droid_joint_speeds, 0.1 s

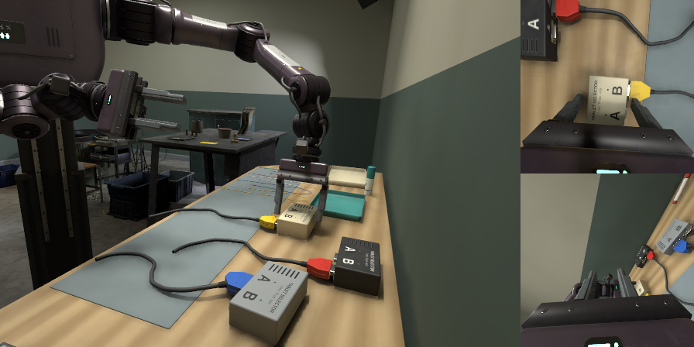R joints 46 17 -95 112 35 -35 -76, 422 215 266, 65 76 -8, 22 -29 -93, 38. L joints 75 80 -103 81 -53 13 -141, 440 490 42, 15 -21 -96, -81 -58 0, 88. Torso joints 823. Camera 938 61 299, -82 52 -25, 53 85 5

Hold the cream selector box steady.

[0.00, 0.00, 0.00, 0.00, -0.01, 0.00, 0.01, 0.65, 0.00, -0.01, 0.00, -0.01, 0.00, 0.00, 0.00, 0.20, 0.000]
